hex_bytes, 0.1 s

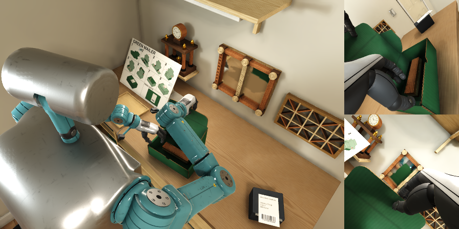R 80 728 713, 25 91 34, 54 -42 73, 1, tips 15 38 125, 22 54 126, 4 54 127. L -76 903 680, 24 97 0, -97 24 2, 44, tips 15 -17 124, 21 -76 125, 4 -77 126. Base. Camera 1000, 0 73 69, 100 0 0

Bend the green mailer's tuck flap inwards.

800800800800800800FFF80B85C7DB7FB7C27E87FF7E27F480080080080080080088B800800800800800800800800800800800800
